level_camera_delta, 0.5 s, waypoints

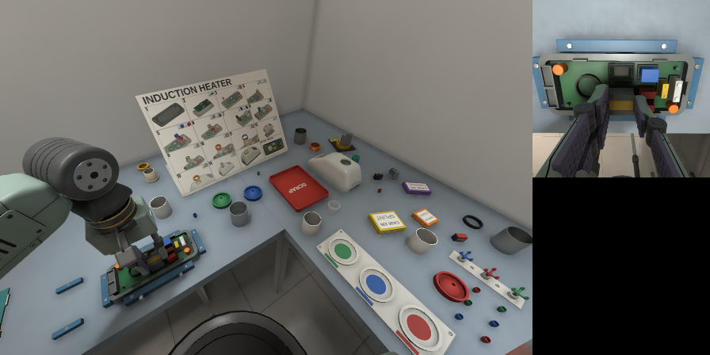R -241 410 193, 0 100 0, 83 0 56, 28. Base. Camera 467, 0 68 73, 100 0 0

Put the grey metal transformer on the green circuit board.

R500501499500500500515 B500500500
